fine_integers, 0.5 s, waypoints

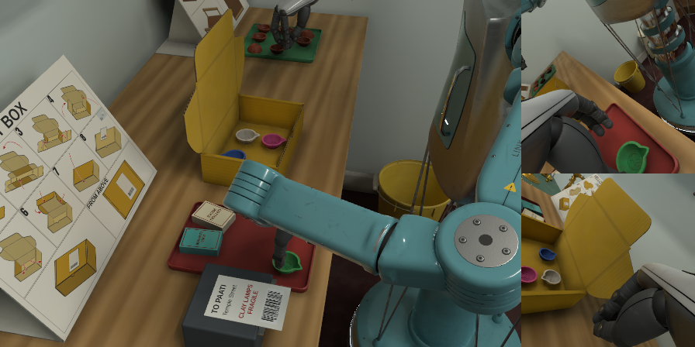R 489 -219 174, 14 10 -98, 79 58 17, 0, tips 14 39 124, 21 48 125, 4 49 125. L 388 312 67, 0 0 -100, 17 99 0, 65, tips 15 -6 125, 21 -87 126, 4 -86 125. Base. Camera 311 893 700, 16 -76 -64, -98 -21 0
48903,-21943,17356,13799,27220,2363,0,1381,3892,12398,2146,4812,12485,438,4911,12481,38815,31207,6683,-2701,-31279,-8,6506,1503,-650,12481,2140,-8673,12565,360,-8639,12528,0,0,0

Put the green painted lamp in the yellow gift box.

48907,-21935,17352,13798,27221,2364,0,1403,4251,12296,2179,4967,12500,439,4886,12469,38799,31244,3178,-2694,-31267,-11,4230,1513,-1638,12487,2137,-7427,12571,418,-7500,12530,-14,-16,-1
